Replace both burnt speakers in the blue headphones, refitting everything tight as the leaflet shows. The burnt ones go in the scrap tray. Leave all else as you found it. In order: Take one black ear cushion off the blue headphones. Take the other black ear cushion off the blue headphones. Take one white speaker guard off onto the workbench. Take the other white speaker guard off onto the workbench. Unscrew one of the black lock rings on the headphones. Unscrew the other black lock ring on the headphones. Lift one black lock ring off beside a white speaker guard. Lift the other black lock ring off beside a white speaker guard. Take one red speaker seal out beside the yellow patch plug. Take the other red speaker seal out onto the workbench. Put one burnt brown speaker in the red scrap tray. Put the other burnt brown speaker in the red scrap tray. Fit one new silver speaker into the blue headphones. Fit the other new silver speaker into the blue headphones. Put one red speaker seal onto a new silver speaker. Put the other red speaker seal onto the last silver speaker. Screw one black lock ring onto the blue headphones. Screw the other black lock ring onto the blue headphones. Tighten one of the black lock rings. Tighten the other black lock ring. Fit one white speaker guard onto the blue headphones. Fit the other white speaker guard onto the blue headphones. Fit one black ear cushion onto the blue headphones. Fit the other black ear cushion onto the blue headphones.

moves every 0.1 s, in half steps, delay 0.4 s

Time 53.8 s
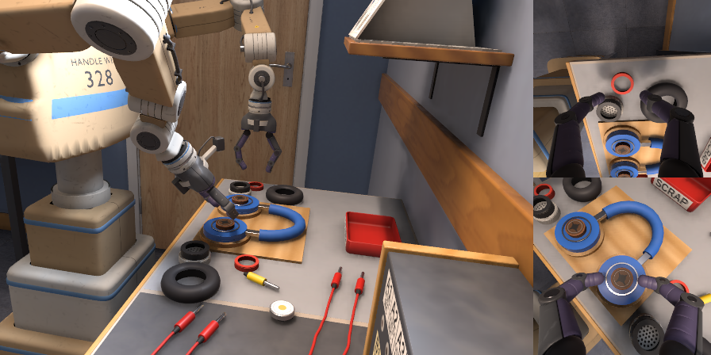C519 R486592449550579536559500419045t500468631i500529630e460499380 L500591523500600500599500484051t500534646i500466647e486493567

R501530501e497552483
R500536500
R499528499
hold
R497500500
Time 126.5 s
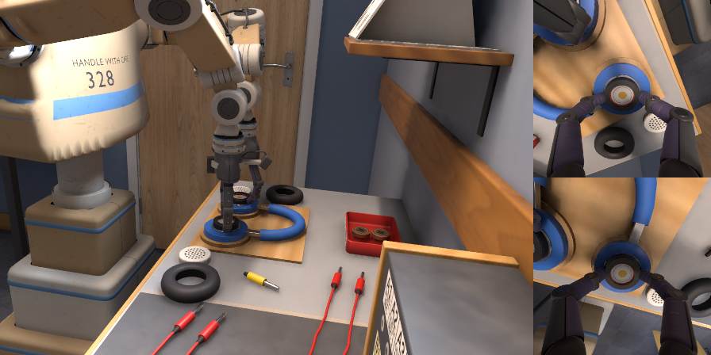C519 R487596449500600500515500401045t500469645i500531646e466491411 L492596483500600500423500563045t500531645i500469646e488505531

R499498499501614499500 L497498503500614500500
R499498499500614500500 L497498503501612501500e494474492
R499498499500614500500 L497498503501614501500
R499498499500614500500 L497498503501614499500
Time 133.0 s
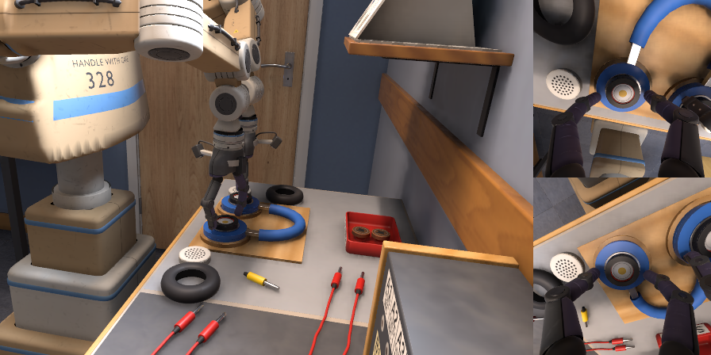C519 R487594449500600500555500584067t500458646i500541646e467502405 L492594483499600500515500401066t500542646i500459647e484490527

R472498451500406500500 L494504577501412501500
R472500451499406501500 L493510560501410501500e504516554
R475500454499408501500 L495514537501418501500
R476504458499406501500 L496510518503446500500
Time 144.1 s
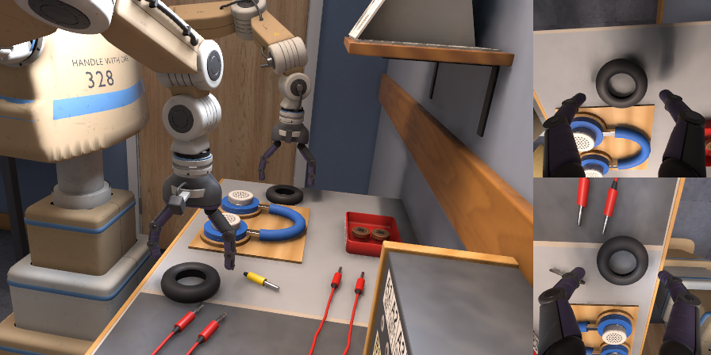C519 R477593404500600500401500516110t500436646i500563647e451492368 L520593507500600500599500484110t500564646i500437647e489497545

R496548499 L497548503
R494538500 L497538503
R496520502 L496520502
hold
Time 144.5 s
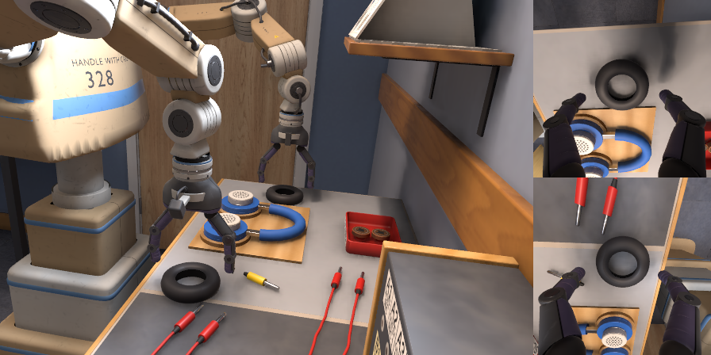C519 R477596404500600500401500516110t500436646i500563647e452493368 L520596507500600501599500484110t500564646i500437647e490498544

R499498501
Rt500507500i500495500 Lt500492500i500506500
Rt500513500i500489500 L499498501t500486500i500512500
Ri500489500 Lt500488500i500512500
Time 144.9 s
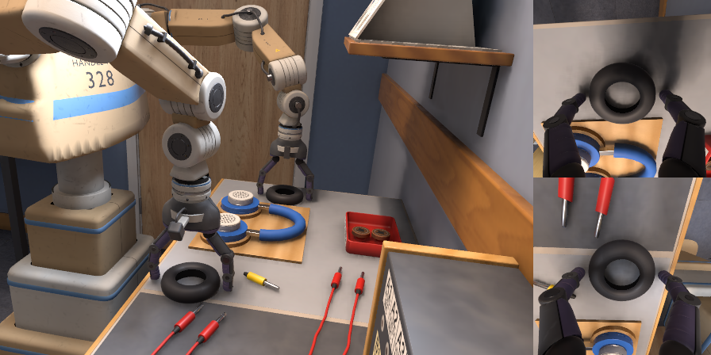C519 R476603404500600500401500516110t500436646i500563647e454499368 L520603507500600501599500484110t500564646i500437647e490504543

Rt500507500i500489500 Li500511500
Rt500500501i500490501 Lt500500501i500511501
Rt500515501i500469499 Lt500484501i500532499
Rt500531498i500450492 Lt500468498i500550491
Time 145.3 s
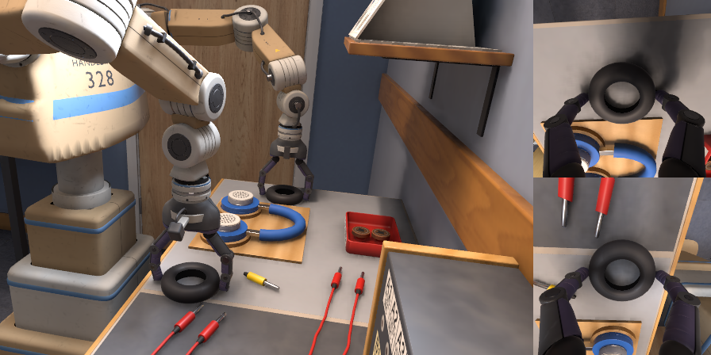C519 R476603404500600500401500516095t500445646i500556647e454499368 L520603507500600500599500484095t500555646i500444647e490504543

Rt500538496i500448488 Lt500463496i500552488
Rt500540494i500446485 Lt500460494i500554485
Rt500541492i500447484 Lt500459492i500554484
hold
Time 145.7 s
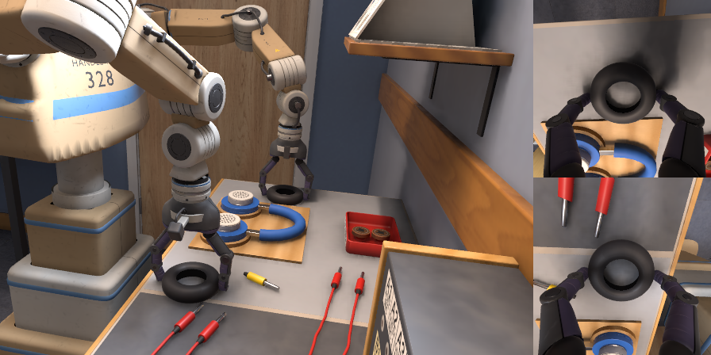C519 R476603404500600500401500516090t500444647i500551647e454499368 L520603507500600500599500484090t500556647i500449647e490504543

Rt500535494i500450486 Lt500465494i500550486
Rt500529496i500456489 Lt500471496i500544489
R497490500t500522498i500465493 L496490502t500479498i500535494
R499458501t500514500i500475497 L497458503t500486500i500524498e497468500
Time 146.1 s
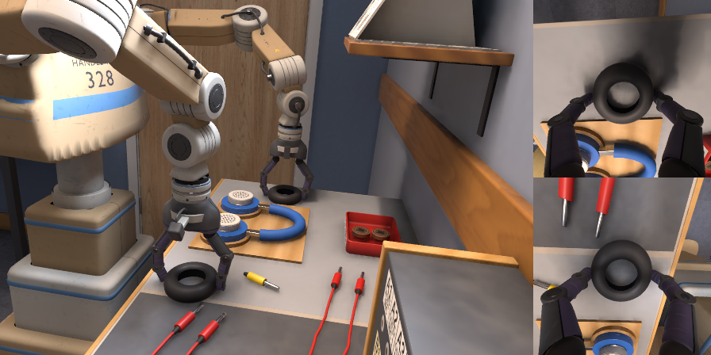C519 R476603404500600500401500516081t500450646i500547647e454499368 L520603507500600500599500484081t500550646i500452647e490504543

R499424507t500507500i500486499 L493424499t500493500i500514499
R505420532t500505501i500490500 L473418480t500496501i500510500
R512434563t500505501i500492500 L446434458i500509500
R518462589t500508501i500490500 L429462441t500492500i500510500
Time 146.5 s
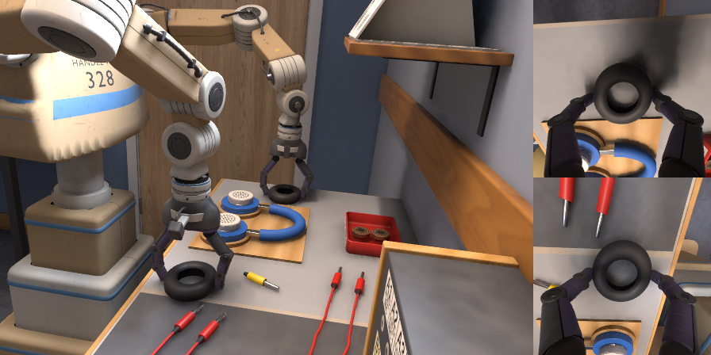C519 R476602404500600500401500516080t500451646i500547647e453499368 L520602507500600500599500484080t500549646i500453647e490504543

R521482600t500513500i500484499 L420484433t500487500i500514499
R521496603t500520499i500475497 L417498430t500482499i500522498
R523498604t500524498i500467495 L419502432t500477499i500532496
R521500606t500527498i500463494 L432510444t500474498i500537494
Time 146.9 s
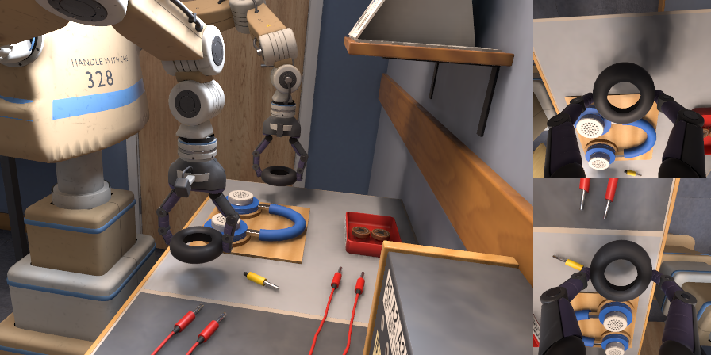C519 R478587413500600500401500516084t500447646i500548647e454490371 L513587501501600500599500484085t500553646i500452647e489493544

R520502598t500527497i500462493 L451516462499500501500t500472497i500539493
R516510579 L474510481i500539493
R512516558 Lt500474497i500538493
R504510528t500523498i500464494 Lt500476498i500537494
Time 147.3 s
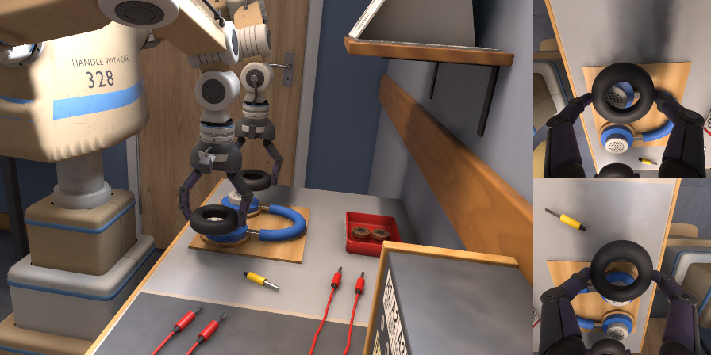C519 R483587434500600500401500516084t500448646i500549647e462490389 L496587486500600501599500484085t500552646i500451647e487493535

Rt500521498i500467495 L499498501t500477499i500535495
Rt500519499i500469496 Lt500478498i500534495
Rt500518499i500471496 Lt500478499i500533496
Rt500518499i500472497
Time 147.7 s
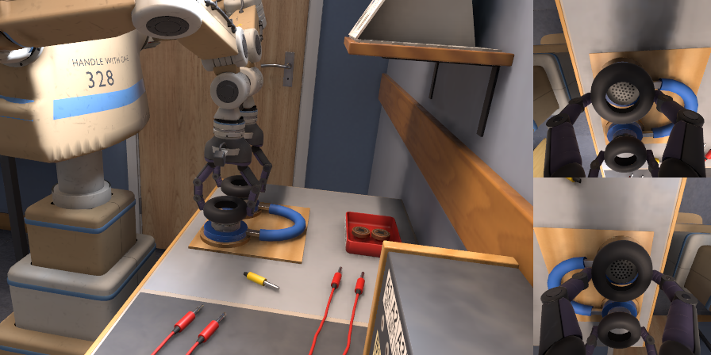C519 R487589449499600499401499516082t500450646i500548647e466494405 L492590483500600500599500484084t500552646i500451646e487495530

Ri500473497 Lt500475498i500534495
Lt500472498i500539494
Rt500521499i500471496 Lt500468497i500544491
Rt500524499i500467496 Lt500465496i500549489
Rt500526498i500463494 Lt500463495i500552487
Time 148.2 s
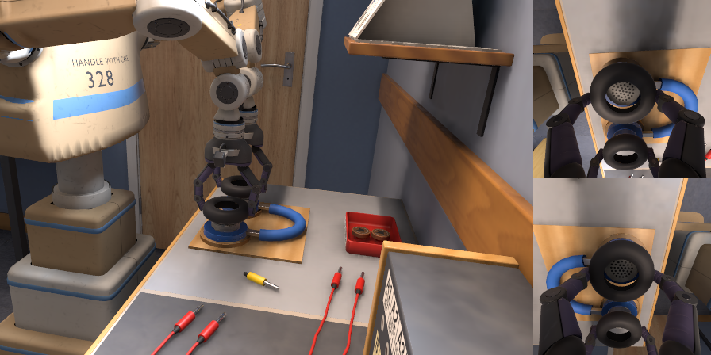C519 R487590449500600500401500516085t500447646i500549647e466494406 L492590483500600500599500484087t500554646i500450647e487495530

Rt500528498i500460494 Lt500462494i500553486
Rt500530497i500457492 Li500554486
Rt500531496i500455491
Rt500534496i500451489
Rt500536495i500449488
R499500501 L499500499
R499508501 L499508499
R499516501i500447487 L499514499
R500512500t500538495i500445486 L499512499
R499506499t500539494 L497506500
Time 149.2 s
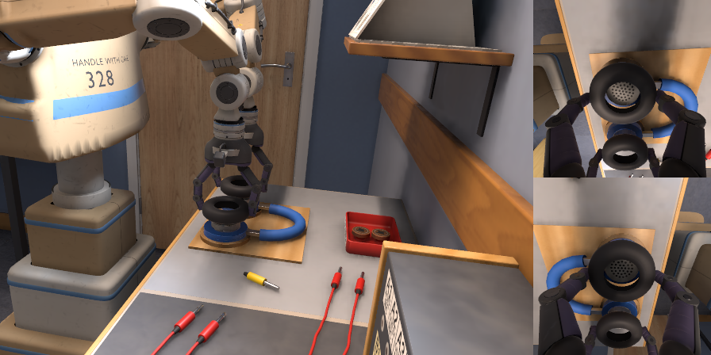C519 R487590449500600500401500516089t500446646i500552646e466494406 L492590483500600500599500484090t500555646i500448646e487495530

R497504500 L499504501
R497504500 L499504501
R499502501
hold
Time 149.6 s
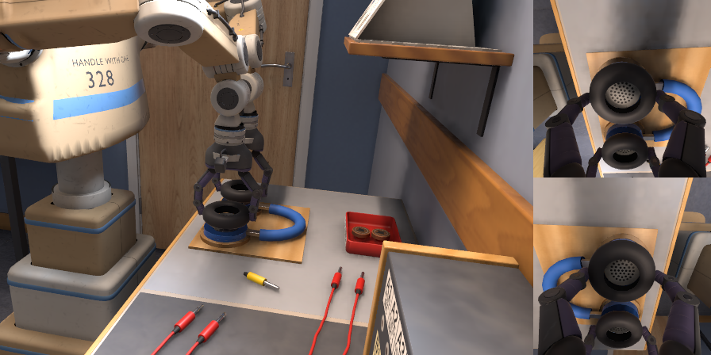C519 R487592449500600500401500516090t500446646i500552646e467496407 L492592482499600500599501484090t500555646i500448646e487497530

R497498500 L497498500
hold
Ri500444485 L497500500
Rt500540494i500443485 L497508500t500460494i500556485
